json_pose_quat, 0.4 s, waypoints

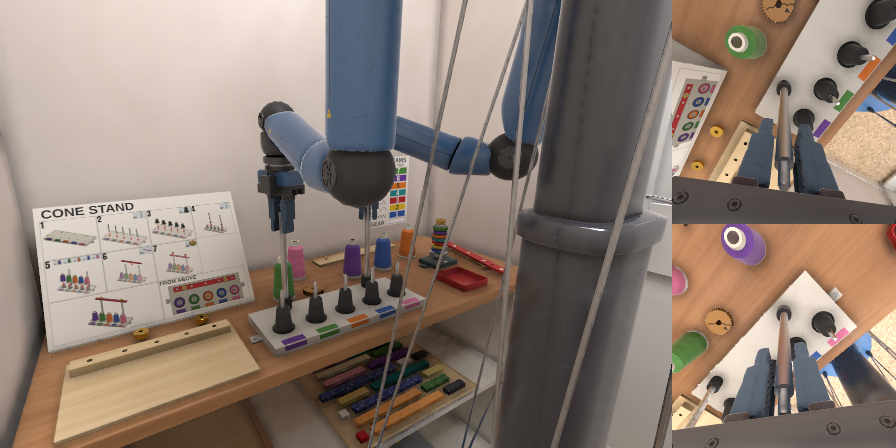R 387 -34 219, 0 0 -100, -58 -81 0, 22. L 385 200 221, 0 0 -100, -93 -36 0, 23. Base. Camera -324 498 424, 82 -51 -25, -52 -85 0
{"right": {"position": [0.387, -0.034, 0.219], "rotation": [0.000, -0.953, 0.304, 0.001], "gripper": 0.022}, "left": {"position": [0.385, 0.200, 0.221], "rotation": [0.000, -0.825, 0.566, 0.001], "gripper": 0.023}, "base": [0.000, 0.000, 0.000]}

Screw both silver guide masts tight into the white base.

{"right": {"rotation": [-0.001, -0.993, -0.121, 0.001], "gripper": 0.000}, "left": {"position": [0.385, 0.201, 0.221], "rotation": [-0.001, -0.986, 0.169, 0.001], "gripper": 0.000}, "base": [-0.001, 0.001, 0.000]}
